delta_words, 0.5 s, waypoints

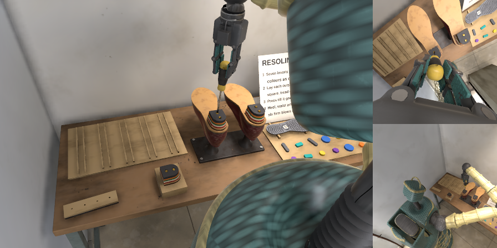R 132 427 730, 0 100 1, 85 0 -52, 31. Base. Camera 822, 2 67 74, 100 -3 0

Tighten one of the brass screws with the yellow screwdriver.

R left 3 down 2 near 1 cw 59 close 30 B500500500
